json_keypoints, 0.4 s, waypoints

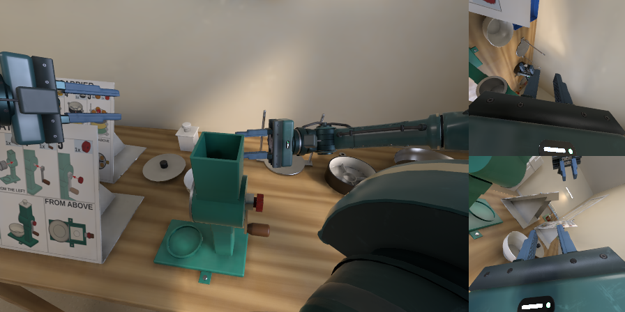R 410 -296 184, 50 87 1, 33 -20 92, 40. L 488 -74 318, 17 -92 -36, 35 -29 89, 28. Base. Head -36 39. Camera 99 -51 472, 63 -46 -63, -59 -81 0
{"right": {"points": [350.1, -399.9, 183.3, 399.9, -289.9, 156.6, 419.7, -301.7, 211.6]}, "left": {"points": [467.9, 36.3, 362.1, 496.2, -80.7, 339.7, 479.3, -66.7, 297.1]}, "base": [0.0, 0.0, 0.000], "head": [-0.630, 0.681]}

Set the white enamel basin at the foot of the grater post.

{"right": {"points": [350.0, -399.9, 183.5, 399.9, -289.9, 156.6, 419.7, -301.6, 211.7]}, "left": {"points": [418.1, 2.1, 346.8, 436.8, -109.1, 299.1, 435.4, -82.0, 259.6]}, "base": [-0.1, 0.1, 0.000]}
